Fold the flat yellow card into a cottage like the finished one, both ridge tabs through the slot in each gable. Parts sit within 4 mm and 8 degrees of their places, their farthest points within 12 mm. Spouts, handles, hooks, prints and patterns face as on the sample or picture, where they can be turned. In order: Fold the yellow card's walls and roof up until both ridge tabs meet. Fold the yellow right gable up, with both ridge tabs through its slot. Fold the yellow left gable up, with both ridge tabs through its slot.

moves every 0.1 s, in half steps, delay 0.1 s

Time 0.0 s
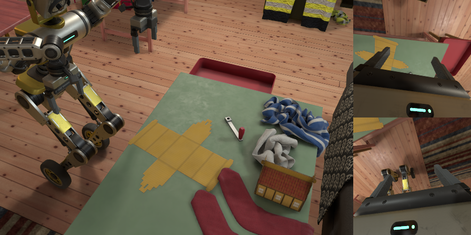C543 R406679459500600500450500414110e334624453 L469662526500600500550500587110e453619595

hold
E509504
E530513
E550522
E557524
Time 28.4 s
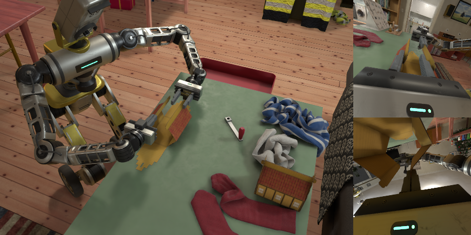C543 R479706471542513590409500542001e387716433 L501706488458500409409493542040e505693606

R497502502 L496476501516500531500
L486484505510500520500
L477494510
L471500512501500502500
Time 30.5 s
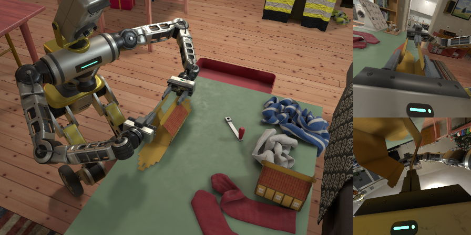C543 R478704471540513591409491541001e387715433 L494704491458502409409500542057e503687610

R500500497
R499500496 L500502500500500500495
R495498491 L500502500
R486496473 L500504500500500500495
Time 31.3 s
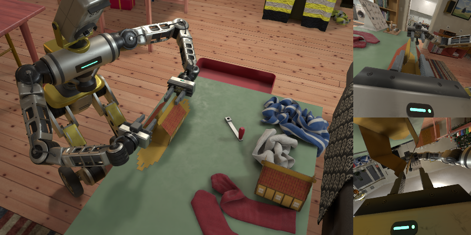C543 R474703463540513591409491541038e384713430 L494705491458502409409500542038e503687610

R495498486
L500500500500500500497
hold
R500502500498500501500 L500500500500500500497
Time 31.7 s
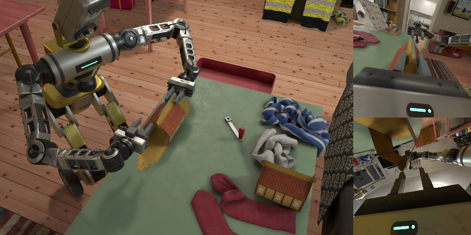C543 R472702458540513591409491541038e383712429 L494705491458502409409500542030e503687610

R499508493488500504500
R497516487475498510500 L500502500500500500497
R497524480463498514500
R495532474455498517500 L501502502500500500497
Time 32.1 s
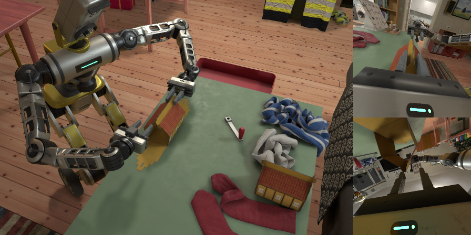C543 R472704456539522589409492542038e383709428 L494705491458502409409500542024e503687610

R495536468452498520500
R494536466449498522500 L500502503500500500497
R493534465448498520500
R492532463448496520500 L498502501500500500497
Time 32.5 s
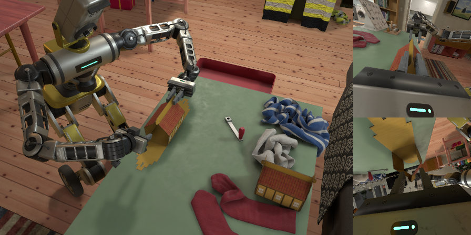C543 R471711450532556576410494543038e385699425 L494705491459501409409500541018e503687610

R493532462448496520500 L500502500
R493530462448498520500 L500502500500498500497
R493530462448498520500
R492530461448498520500 L501502502502500499497
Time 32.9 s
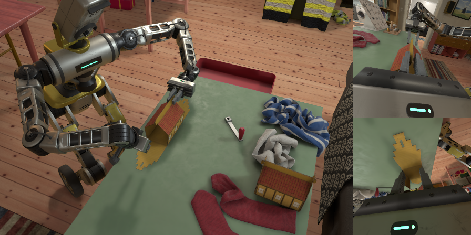C543 R469718442520584550409497542038e389689424 L494706491459501409409500541013e503687610

R491530459448496520500 L501502502
R492532461449496519500 L501502502500500500497
R493542468458498515500
R496550478469498512500 L500504500501498502497
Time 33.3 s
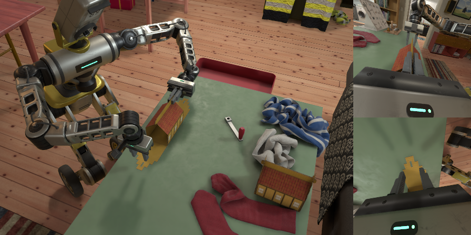C543 R467724434506599514409499541038e393683426 L494706492459502409409500541004e503687610

R497550487483500508500
R499540496 L500502500500500500500
R500526500
R500516500
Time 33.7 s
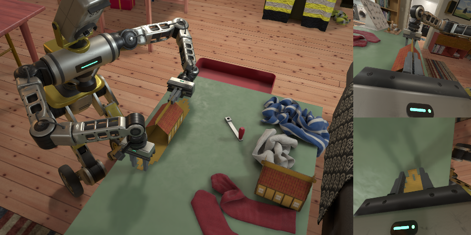C543 R467734430500600500409500541038e395685427 L494706492459502409409500541002e503687610

L500502500500500500509
hold
hold
hold
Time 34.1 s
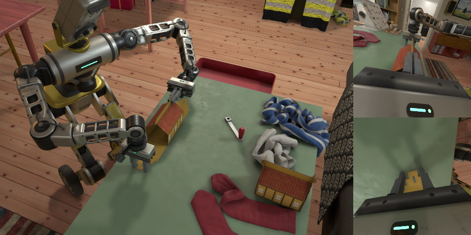C543 R467735430500600500409500541038e395685427 L494706492459501409409500541003e503687610

hold
L500498503500500500515
L498496504
hold
